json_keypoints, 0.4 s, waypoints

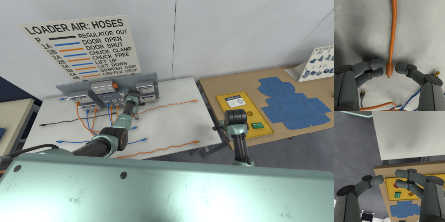R 371 -340 122, 6 -24 -97, 98 21 0, 22, tips 0 -20 129, 12 19 130, -12 19 130. L 519 283 2, -11 21 -97, -87 -49 0, 21, tips 0 20 129, 12 -18 129, -12 -19 131. Base. Camera 120 3 787, 50 3 -87, 6 -100 0
{"right": {"points": [364.4, -310.9, 238.4, 350.7, -344.7, 122.2, 391.5, -335.7, 122.3], "thumb": [0.0, -19.9, 129.4], "index": [11.5, 18.9, 130.4], "middle": [-11.5, 19.1, 130.5]}, "left": {"points": [533.0, 257.6, 118.2, 501.2, 272.6, 1.6, 537.3, 292.7, 1.7], "thumb": [0.0, 20.0, 129.3], "index": [11.5, -17.9, 129.3], "middle": [-11.5, -18.9, 130.7]}, "base": [0.0, 0.0, 0.000]}

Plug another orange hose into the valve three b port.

{"right": {"points": [364.7, -311.0, 238.4, 350.8, -344.8, 122.1, 391.9, -335.8, 122.2], "thumb": [0.0, -19.6, 129.4], "index": [11.5, 19.0, 130.1]}, "left": {"points": [532.7, 257.0, 117.1, 505.6, 274.7, 0.6, 531.8, 289.3, 0.6], "thumb": [0.0, 13.8, 129.3], "index": [11.5, -12.3, 130.5], "middle": [-11.5, -11.5, 130.8]}, "base": [0.0, -0.1, 0.000]}
